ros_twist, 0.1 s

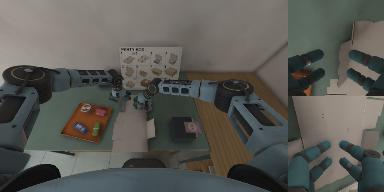R 476 35 32, -1 42 -91, -2 91 42, 14, tips 18 -16 132, 19 14 131, -19 14 131, -19 -15 131. L 523 156 27, 0 1 -100, 2 -100 -1, 36, tips 18 26 111, 19 -26 111, -19 -27 111, -19 26 111. Base. Head 0 54. Camera 128 -1 634, 58 0 -82, 0 -100 0

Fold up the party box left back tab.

right_twist: {linear: {x: 0.000, y: 0.070, z: 0.001}, angular: {x: -0.58, y: -0.04, z: 0.01}}
right_gripper: {position: 0.013}
right_thumb: {thumb_x: 0.000, thumb_y: 0.013, thumb_z: 0.000}
right_index: {index_x: 0.000, index_y: 0.000, index_z: 0.000}
right_middle: {middle_x: 0.000, middle_y: 0.000, middle_z: 0.000}
right_ring: {ring_x: 0.000, ring_y: 0.000, ring_z: 0.000}
left_twist: {linear: {x: -0.133, y: 0.004, z: 0.058}, angular: {x: -0.33, y: -0.01, z: 0.00}}
left_gripper: {position: 0.036}
left_thumb: {thumb_x: 0.000, thumb_y: 0.000, thumb_z: 0.000}
left_index: {index_x: 0.000, index_y: 0.000, index_z: 0.000}
left_middle: {middle_x: 0.000, middle_y: 0.000, middle_z: 0.000}
left_ring: {ring_x: 0.000, ring_y: 0.000, ring_z: 0.000}
cmd_vel: {linear: {x: 0.000, y: 0.000}, angular: {z: 0.00}}
head: {pan: 0.00, tilt: 0.00}
